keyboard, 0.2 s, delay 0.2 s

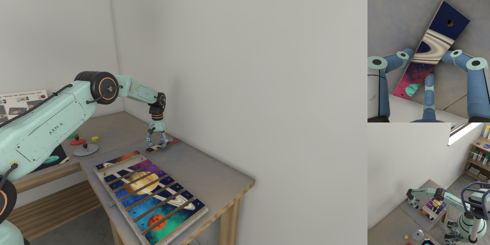R -136 470 870, 1 100 -2, -68 2 73, 49, tips 0 -35 147, 26 17 146, -26 17 146. Base. Camera 485, 0 37 93, 100 1 0

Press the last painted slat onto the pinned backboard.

> r11 s1 x20 index 2 -1 0 middle -1 -1 1
